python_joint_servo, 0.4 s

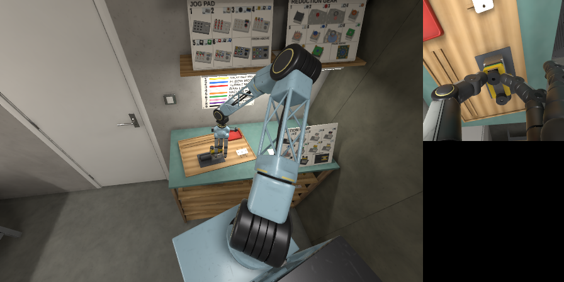R joints 48 55 37 107 -55 37 -127, 654 -217 1035, 0 0 -100, -88 48 0, 20, tips 0 -23 175, 30 97 176, 0 21 177, -30 99 175. Torso joints 768. Camera 10 168 1917, 59 -29 -75, -44 -90 0
arm.servo_j([0.837, 0.962, 0.641, 1.874, -0.959, 0.650, -2.225])
arm.gripper.move(0.020)
arm.move_thumb(0.000, -0.023, 0.175)
arm.move_index(0.030, 0.097, 0.176)
arm.move_middle(0.000, 0.021, 0.177)
arm.move_ring(-0.030, 0.099, 0.175)
torso.move(0.768)

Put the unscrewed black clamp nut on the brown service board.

arm.servo_j([0.895, 0.998, 0.725, 1.874, -1.040, 0.707, -2.571])
arm.gripper.move(0.006)
arm.move_thumb(0.000, -0.013, 0.172)
arm.move_middle(0.000, 0.007, 0.172)
